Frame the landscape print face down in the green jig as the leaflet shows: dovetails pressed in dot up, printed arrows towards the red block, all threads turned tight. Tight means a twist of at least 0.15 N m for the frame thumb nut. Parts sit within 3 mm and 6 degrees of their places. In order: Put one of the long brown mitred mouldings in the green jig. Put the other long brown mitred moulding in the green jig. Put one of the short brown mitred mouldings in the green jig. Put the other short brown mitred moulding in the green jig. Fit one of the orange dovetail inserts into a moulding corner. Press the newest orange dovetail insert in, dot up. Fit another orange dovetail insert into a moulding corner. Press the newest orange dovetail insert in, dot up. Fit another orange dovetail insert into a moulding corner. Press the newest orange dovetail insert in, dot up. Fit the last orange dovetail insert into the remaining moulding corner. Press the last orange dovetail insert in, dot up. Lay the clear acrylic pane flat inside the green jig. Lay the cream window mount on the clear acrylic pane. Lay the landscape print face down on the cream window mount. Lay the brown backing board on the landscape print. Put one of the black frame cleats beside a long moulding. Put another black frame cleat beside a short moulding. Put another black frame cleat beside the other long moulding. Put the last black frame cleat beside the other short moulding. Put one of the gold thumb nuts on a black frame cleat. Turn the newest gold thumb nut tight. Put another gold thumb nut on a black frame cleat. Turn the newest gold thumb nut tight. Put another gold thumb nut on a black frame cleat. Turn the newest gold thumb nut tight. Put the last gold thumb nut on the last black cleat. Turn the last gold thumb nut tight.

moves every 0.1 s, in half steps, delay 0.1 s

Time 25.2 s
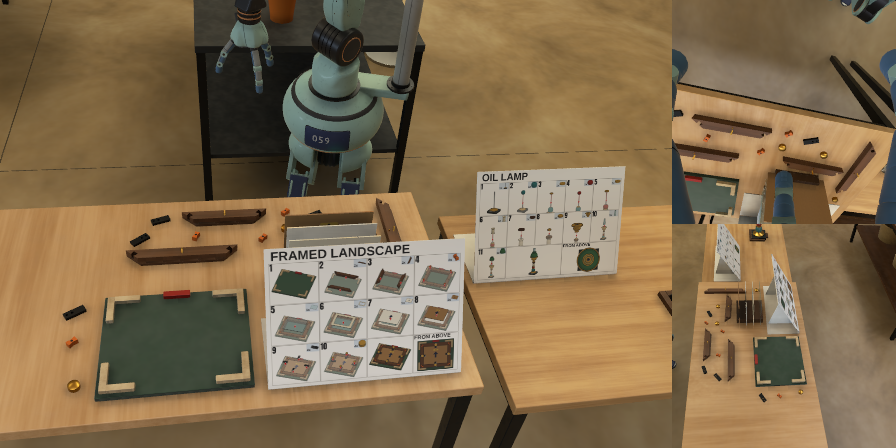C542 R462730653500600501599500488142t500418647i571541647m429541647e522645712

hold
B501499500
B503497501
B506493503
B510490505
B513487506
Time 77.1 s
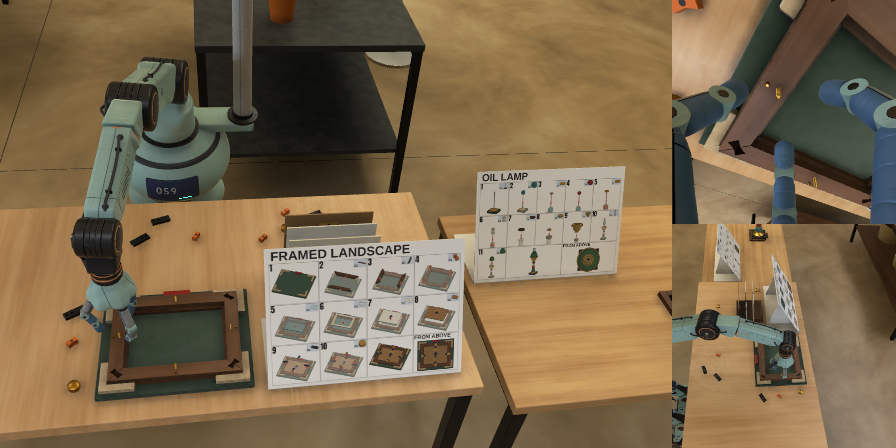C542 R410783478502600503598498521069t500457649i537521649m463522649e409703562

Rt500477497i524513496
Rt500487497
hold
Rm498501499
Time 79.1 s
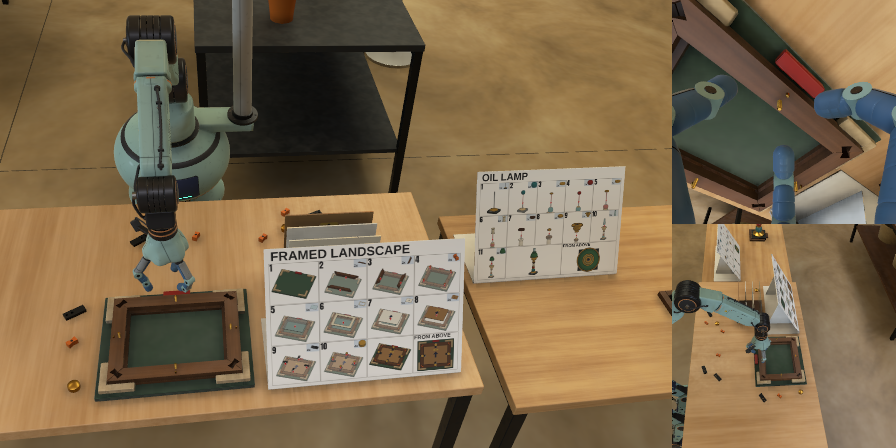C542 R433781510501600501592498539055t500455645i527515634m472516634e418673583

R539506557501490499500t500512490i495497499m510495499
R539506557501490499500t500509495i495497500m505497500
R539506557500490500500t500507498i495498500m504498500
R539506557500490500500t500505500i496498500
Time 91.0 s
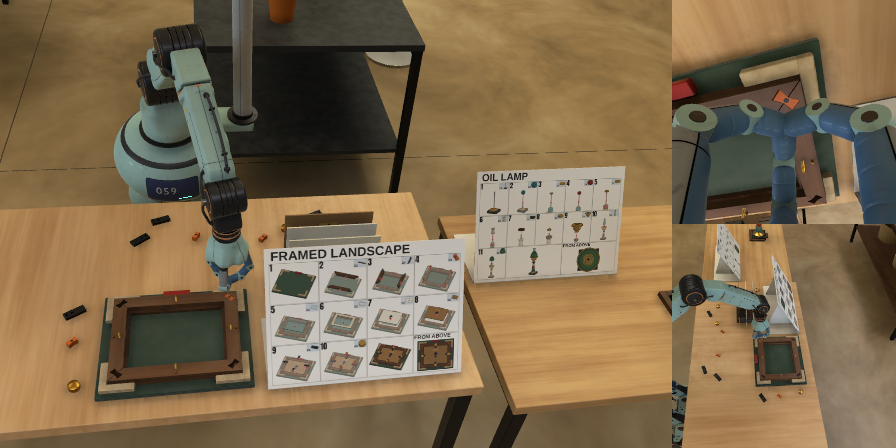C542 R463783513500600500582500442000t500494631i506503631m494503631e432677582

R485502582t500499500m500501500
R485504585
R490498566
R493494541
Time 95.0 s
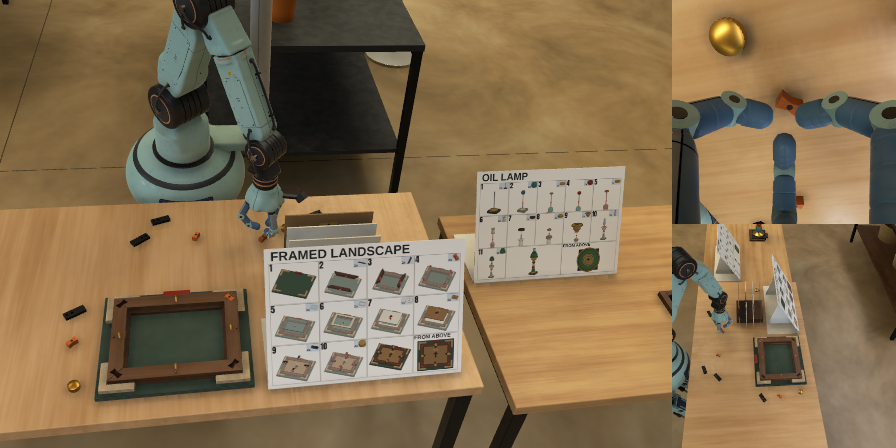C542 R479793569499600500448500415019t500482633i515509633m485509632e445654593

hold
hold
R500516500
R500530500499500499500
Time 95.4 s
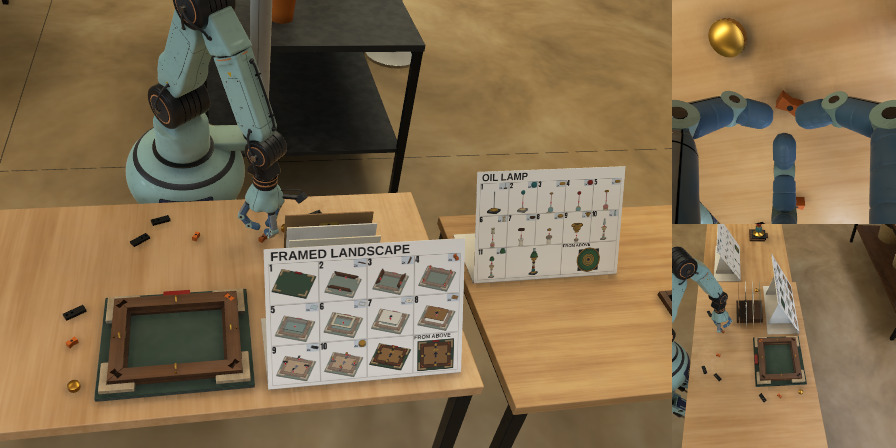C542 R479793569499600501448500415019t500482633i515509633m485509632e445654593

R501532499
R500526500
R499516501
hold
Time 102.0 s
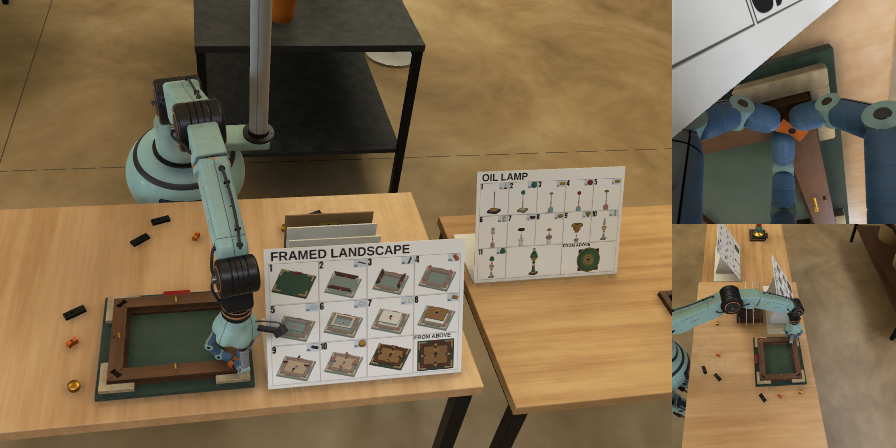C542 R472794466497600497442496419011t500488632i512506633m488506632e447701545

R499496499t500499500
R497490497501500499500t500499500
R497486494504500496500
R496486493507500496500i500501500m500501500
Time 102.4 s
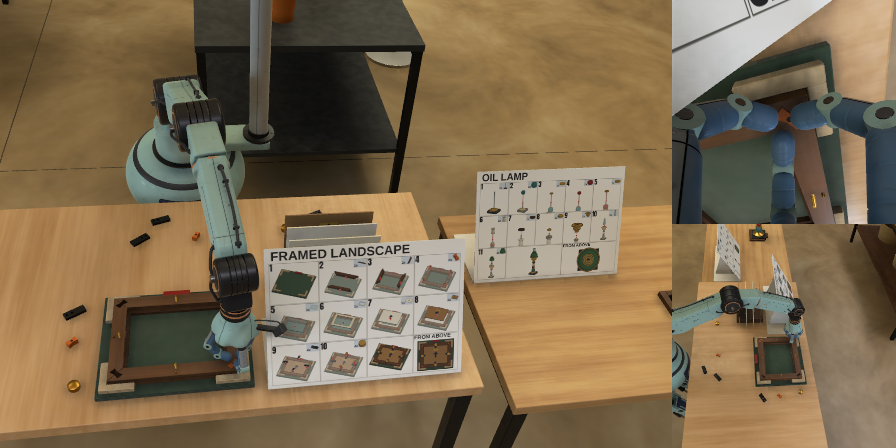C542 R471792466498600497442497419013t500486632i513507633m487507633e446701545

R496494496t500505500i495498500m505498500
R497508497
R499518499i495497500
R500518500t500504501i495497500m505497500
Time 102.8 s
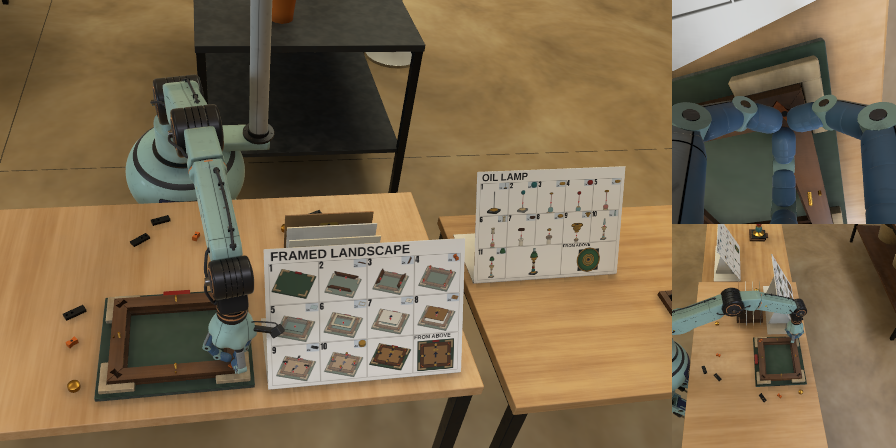C542 R471792465500600500442500419005t500490632i509505633m491505633e446703544

R500516500t500504501i495497500
R500516500t500505500m505497500
R500520500t500508494i489494491m510494491
Rt500515488i480488481m520489481
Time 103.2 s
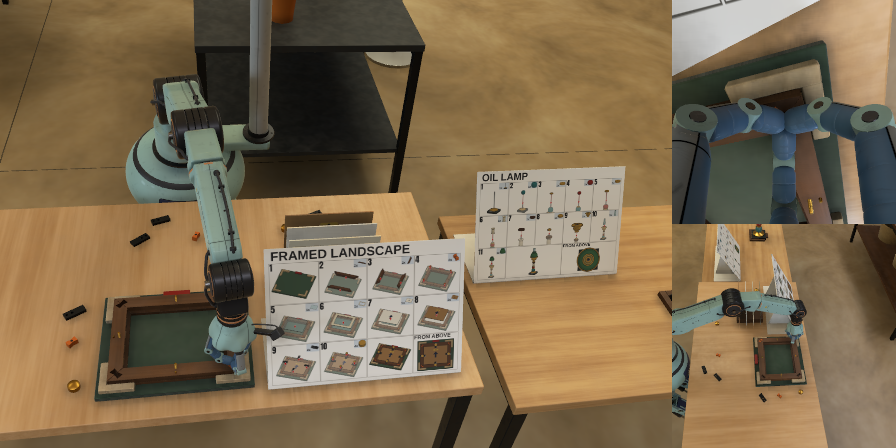C542 R471794465500600499442499419000t500493633i507504634m493504633e446704544

R500518500503500500500t500520481i474485470m526485471
Rt500519484i475486474m524486474
R499504501m524486475
R499482501
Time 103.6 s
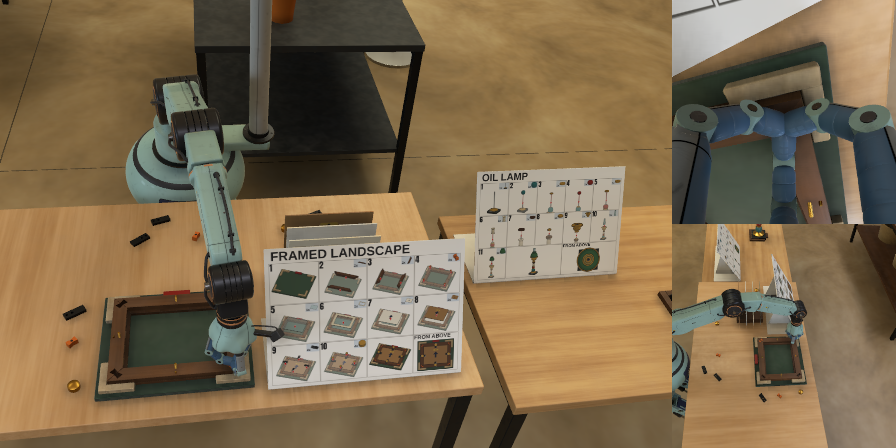C542 R471794465500600500442500419000t500494631i505503631m494503631e446705543

R500474500
R500482500m524486474
hold
hold
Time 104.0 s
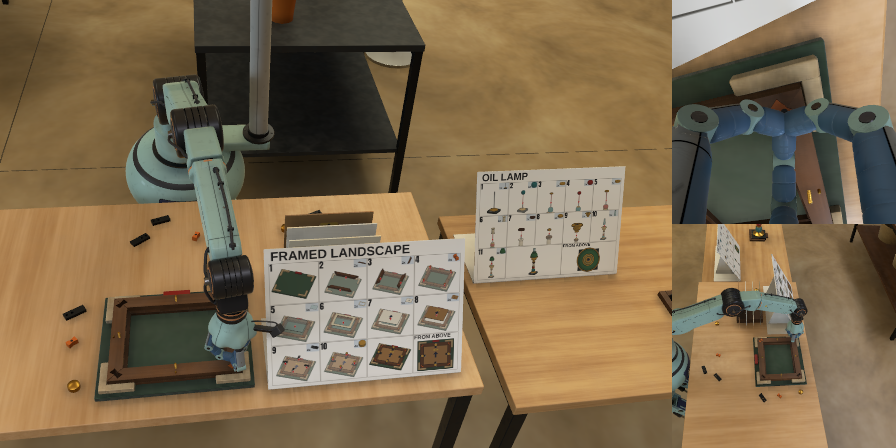C542 R471791465500600501442500419000t500494632i505503632m494503632e446703544

R500480500
R493460501i476486474
R474458505t500512489i483490482m517490482
R450472509t500499497i497498495m503498495
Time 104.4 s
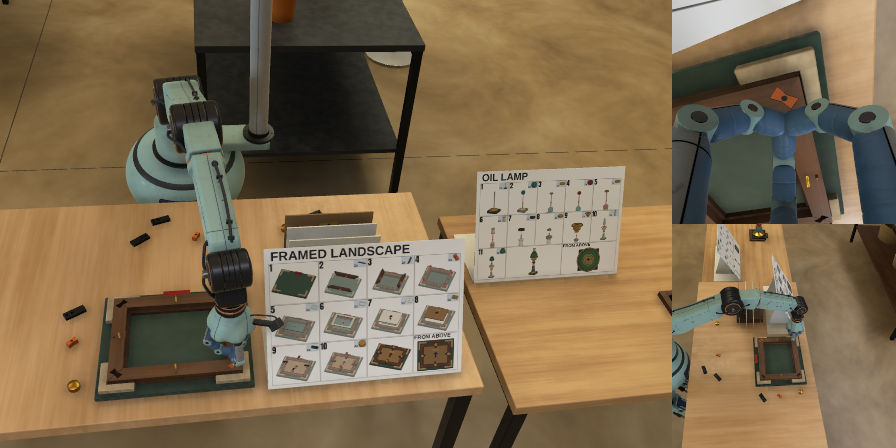C542 R470785465500600500442500419000t500494632i505503632m494503632e445701545

R418484513t500488501i509506500m491506500
R392492519500502500500t500488501i511507501m490507501
R380498523
R378500524500502500500
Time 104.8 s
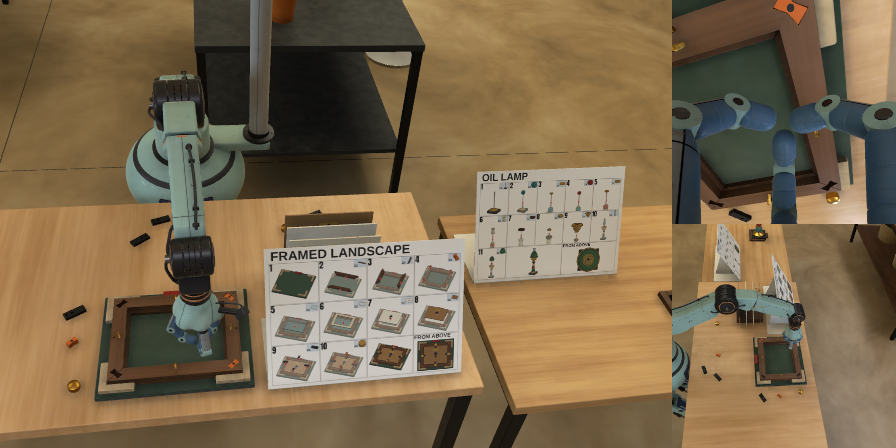C542 R450782468500600500441500419015t500483632i513508632m487508631e436690548

R378500524i501501501
R377502523501502501500
R377504523
R375504522501502501500t500501500i500499500m500499500
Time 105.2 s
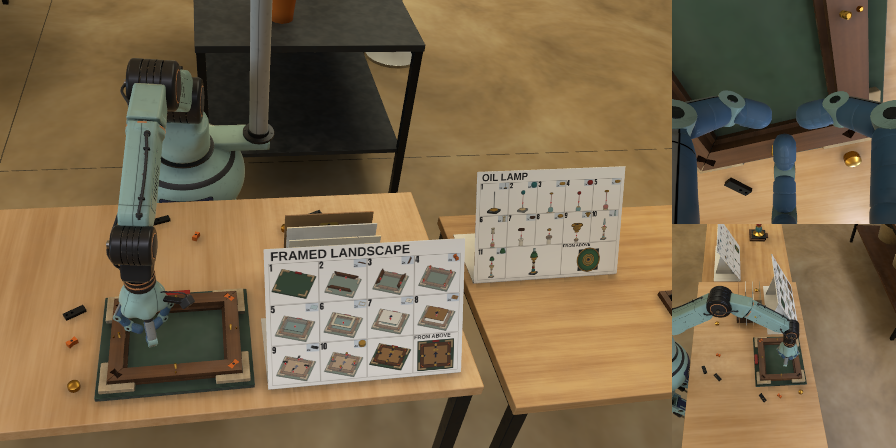C542 R423783474501600500440501420021t500481632i516510633m484510632e424682552

R377510520501504501500
R378518519
R388530515500502500500
R405538509
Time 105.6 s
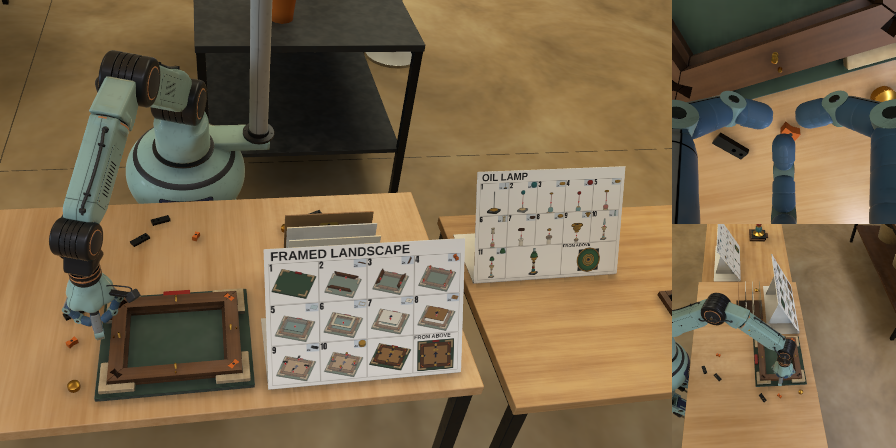C542 R396785478501600501438501421020t500482632i516509633m484509632e412681553

R435538505500502503500
R466534503
R487520501
R497506500
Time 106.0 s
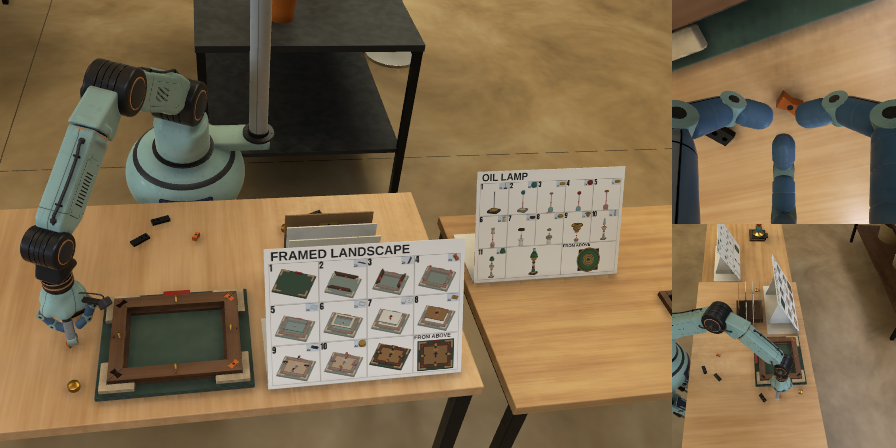C542 R384793480500600501438501422020t500482632i516509633m484509632e405685551

hold
hold
R501516499
R501532499
R500534500
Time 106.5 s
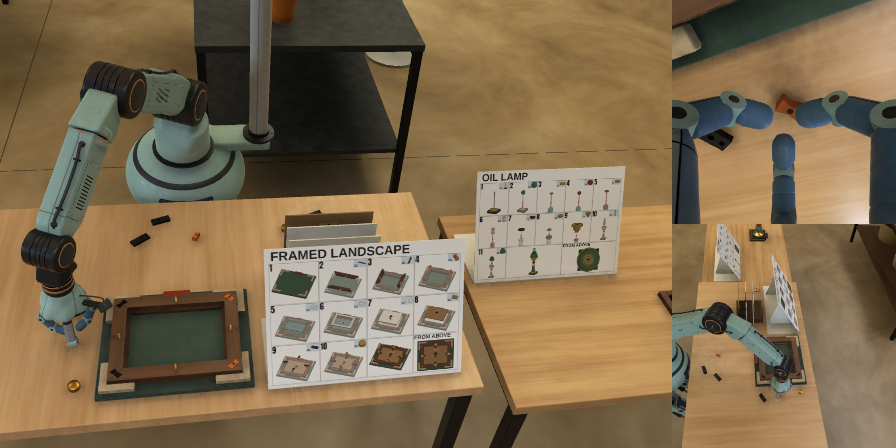C542 R384796479500600501438501422020t500482632i516509633m484509632e404686550

R500528500
R500516500
hold
hold
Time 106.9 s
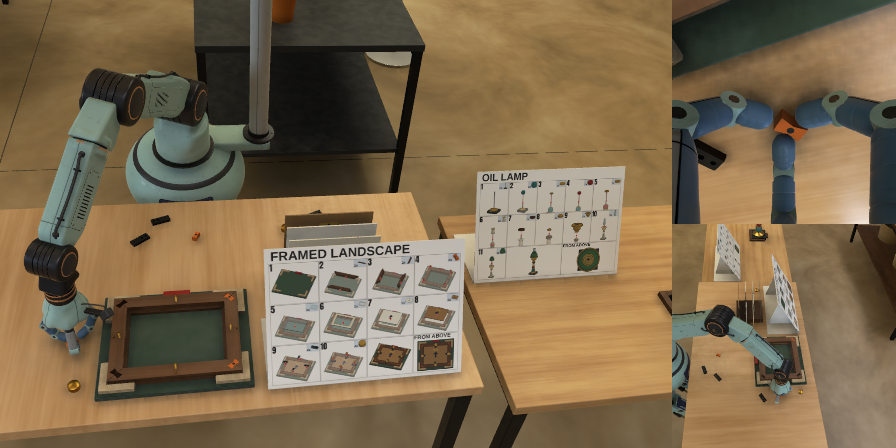C542 R384801479500600501438500422020t500482632i516509633m484509632e404689549

Rt500505501i495498500m504498501
hold
Rt500505500i495497500m504498500
Rt500505500i495497500m505497500
Rt500505500i495497500m505497500
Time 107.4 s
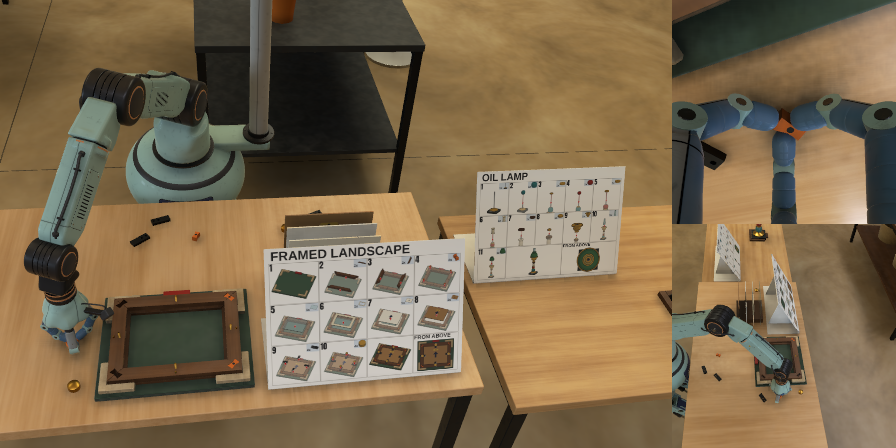C542 R384801479500600501438500422011t500487633i512507633m488507633e404689549

Rt500501499i497498498m503499498
Rt500503496i493496494m507497494
R500502500t500506493i489494490m511494490
hold
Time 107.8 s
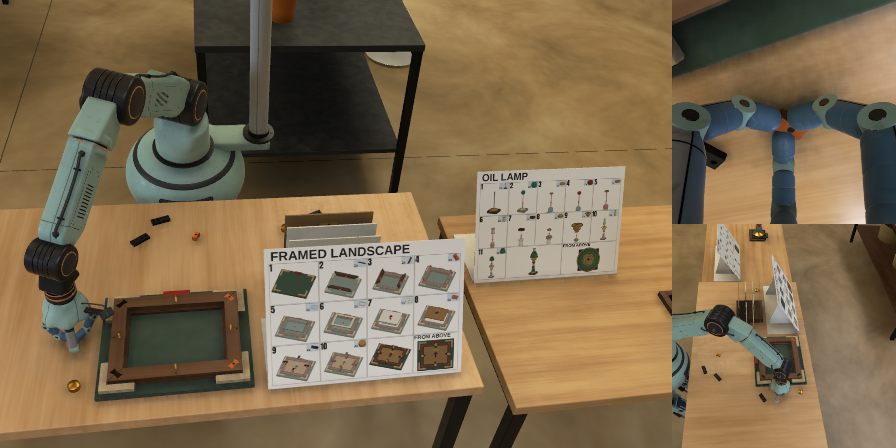C542 R384801479500600501438500422008t500489633i511505633m489506633e404689549

Rt500506496m511495492
Ri489496492m511496492
Rt500505497
hold
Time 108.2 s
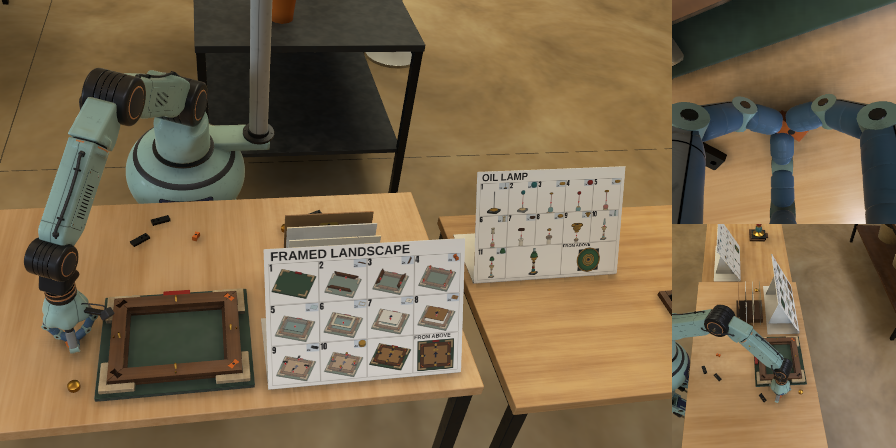C542 R384801479500600501438500422007t500490631i510505632m489505632e404689549

R500488500
R501464499500498500500
R510454490499484499500
R523462480499462499500
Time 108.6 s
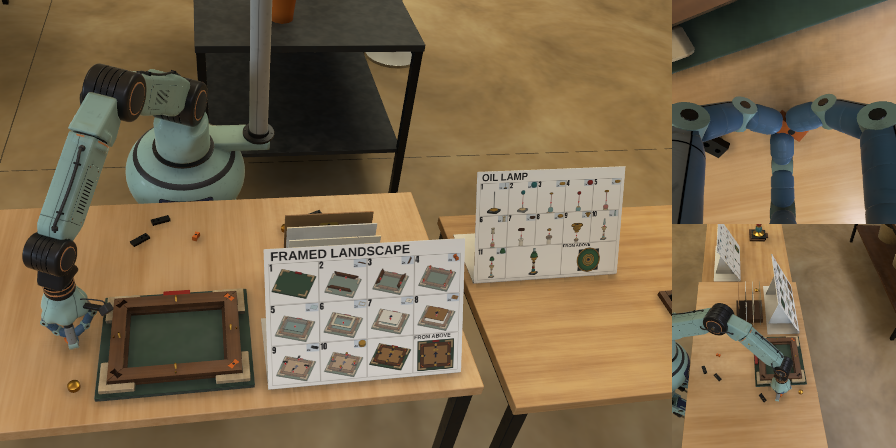C542 R385796479500600500439500421007t500490631i510505632m489505632e404687550

R536472471499440499500
R546480464499424499500
R550484459497414497500
R550484457496410499500m512497492
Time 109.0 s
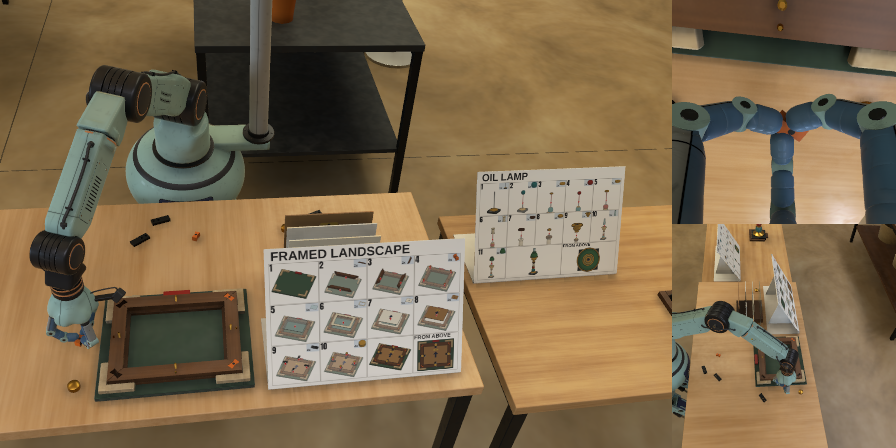C542 R393790472502600499484500401007t500490631i510505632m489505632e408687549

R551486455496410499500
R554486455496410499500
R551490458496416499500
R543492464494426500500t500504498i488497491
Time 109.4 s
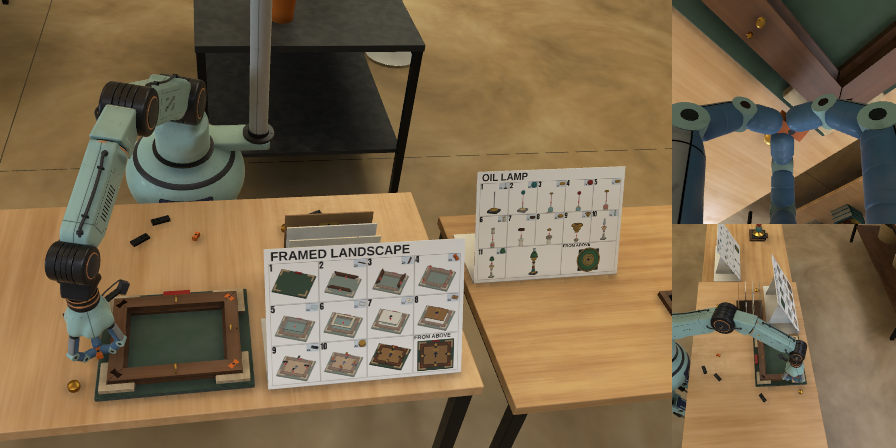C542 R404787462504600498550497413007t500490631i510505632m489505632e412693545

R533502471494440500500
R524516479497456500500
R516518487497474500500
R507510496499490499500
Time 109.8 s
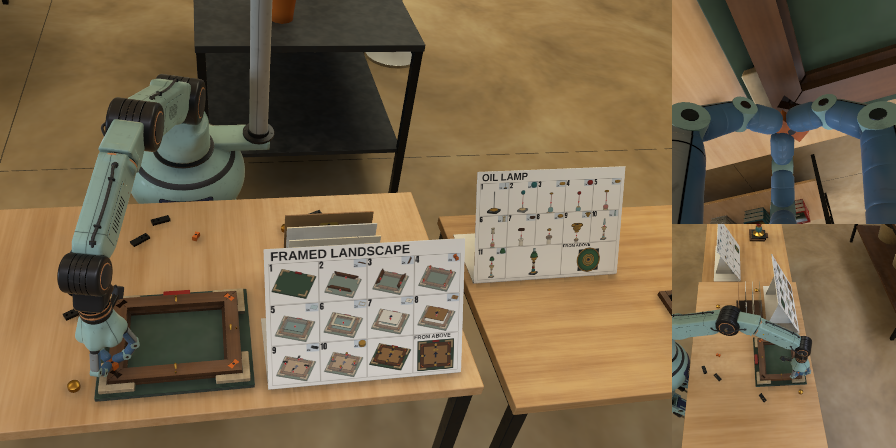C542 R411788456505600498580495440007t500490631i510505632m489505632e415700541

hold
hold
hold
R499504499
R499508499
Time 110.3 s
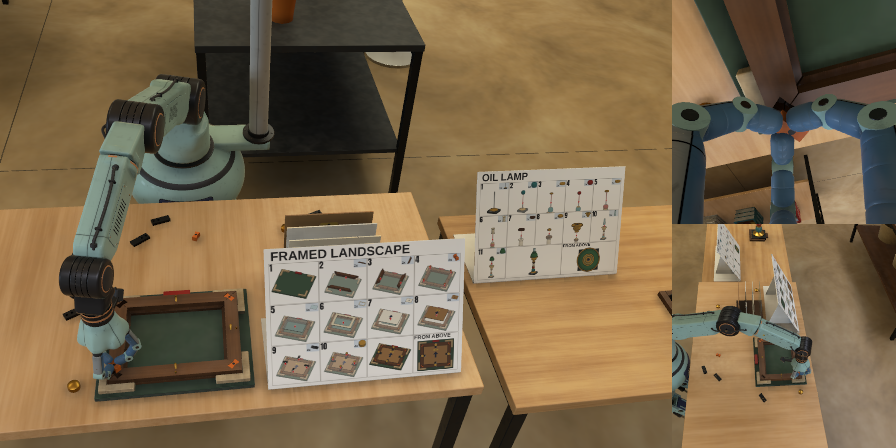C542 R412789456505600497581494442007t500490631i510505632m489505632e415701541

R500510500499498501500
R499512501m513498491
R500512500
R500512500
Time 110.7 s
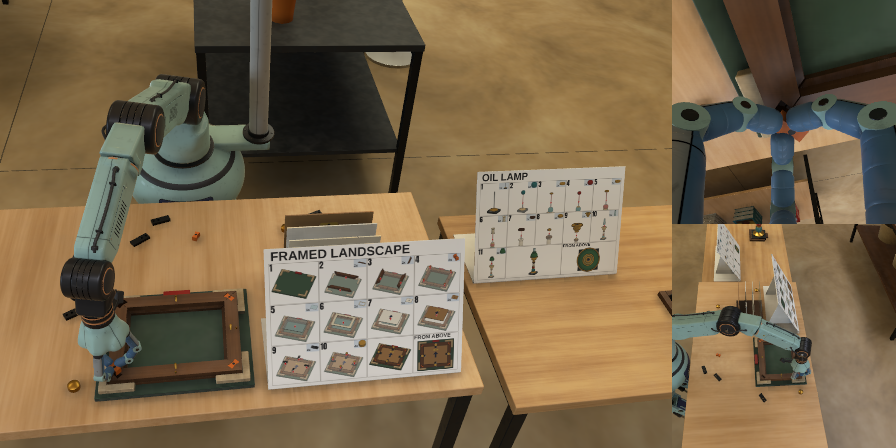C542 R411791456505600497582494443007t500490631i510505632m489505632e415701541

R501512501
R501512501
R500508500t500503499i487497491
hold
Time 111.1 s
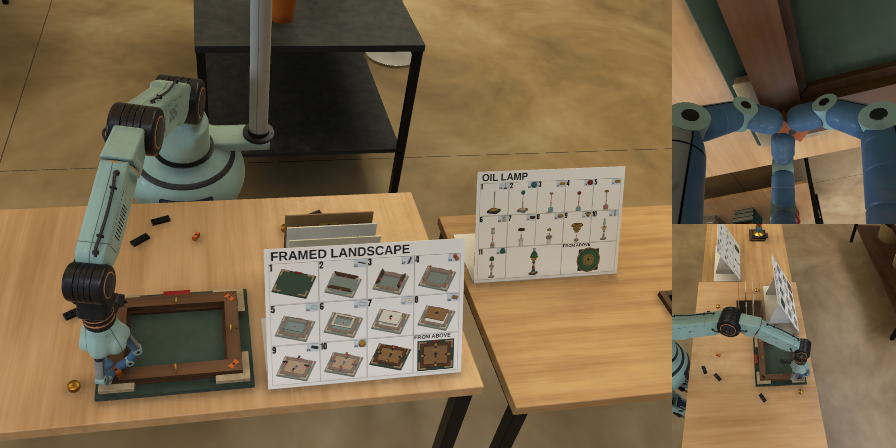C542 R411793456505600497582494443007t500490631i511505632m489505632e415702540

hold
hold
Rt500501499i493498496m507499496
Rt500500499i499500500m501500500
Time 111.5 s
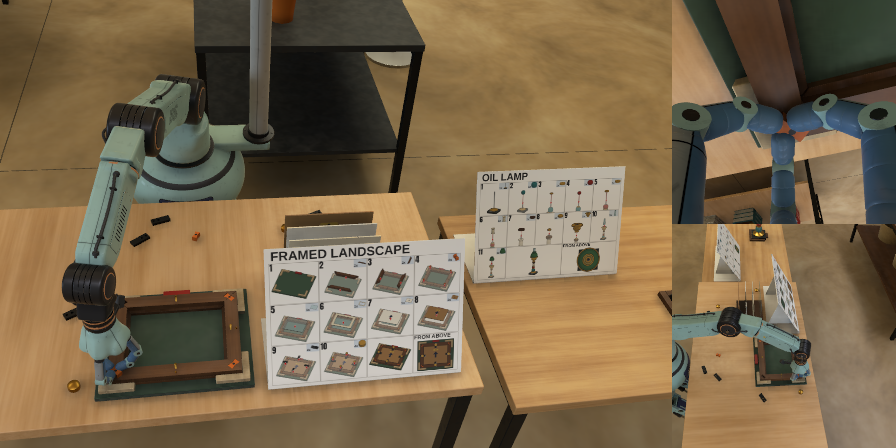C542 R411794456505600497582494443007t500490632i511505632m489505632e415703540

Rt500498500i502501500m498501500
Rt500498500
Rt500498500
hold
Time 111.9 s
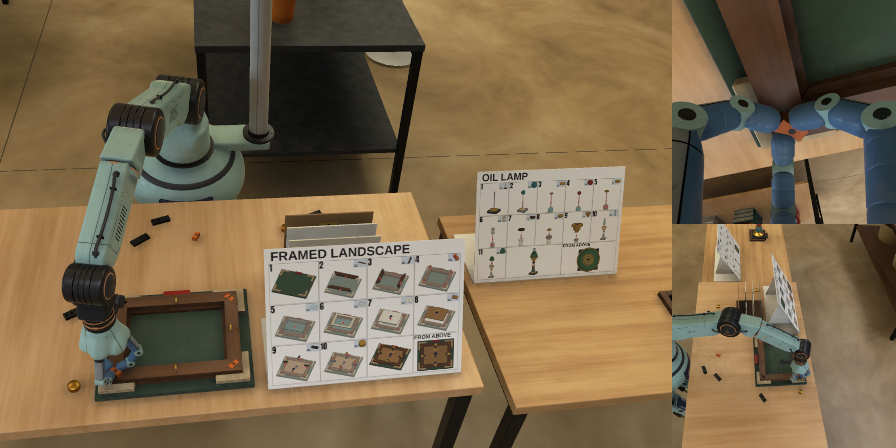C542 R411794456505600497582494443011t500488632i512506633m487506632e415702540

R501496499501500501500t500498500i501501500
R501490499503500503500m500501500
R504488496504500504500i500501500
R507486496506500506500
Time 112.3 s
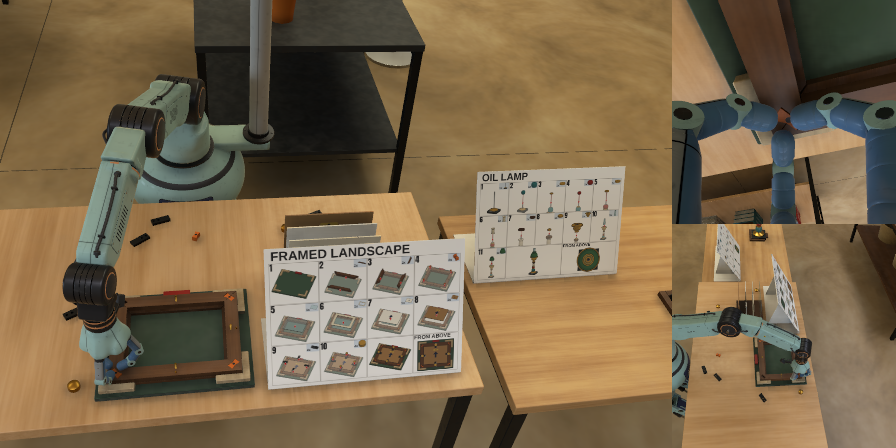C542 R412792456503600498582496443013t500486632i513507633m487507632e416703540

R507494496504500507500t500504501i496498500m504498500
R503508497
R500516500t500504500i496497500m504498500
R500516500t500505500i496497500m504498500
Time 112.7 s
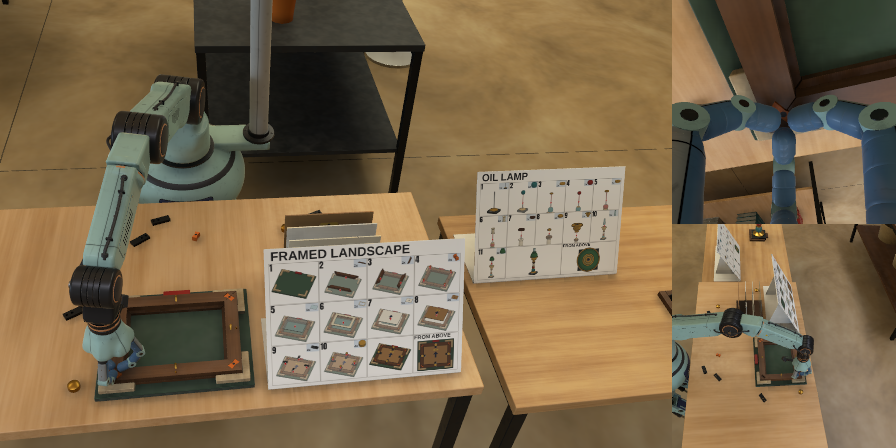C542 R413792455500600500582500443006t500489633i510506633m490506632e417706539

R500516500t500505500i496498500m504498500
R500518500t500505500i495498500m504497500
R500520500t500503498i495498497m504497497
Rt500511492i485492488m514491488
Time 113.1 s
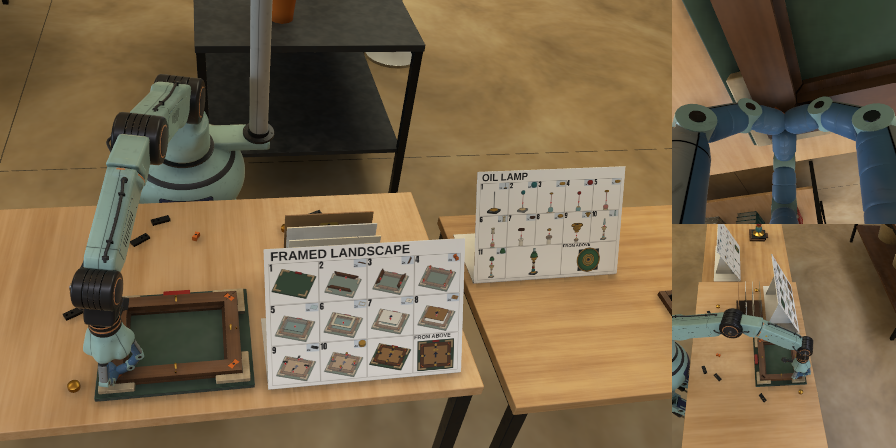C542 R413794455500600500582500443000t500493633i507504633m493505633e417707539

Rt500517485i477487477m522487477
Rt500519484i476486474m524486474
R500504503i477486475
R500482503i477486476
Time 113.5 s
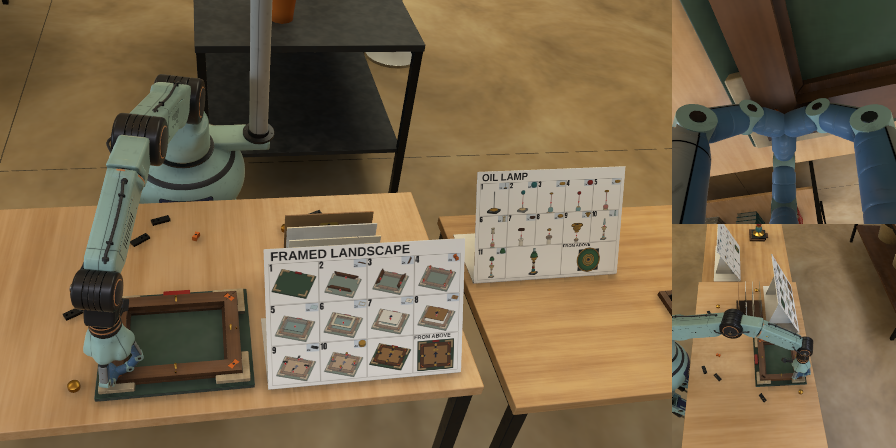C542 R413794455500600500582500443000t500494631i505503631m494503631e417707538

R500474500
R500480500i477486475
hold
hold
